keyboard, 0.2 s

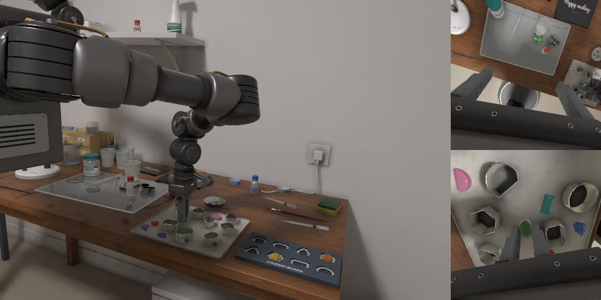R -107 419 877, 0 100 0, -24 0 -97, 20. L -467 49 1026, 7 97 25, 96 0 -28, 110. Base. Camera 1209, 1 22 97, 100 -6 0

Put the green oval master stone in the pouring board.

R> d3 r17 s2 x1
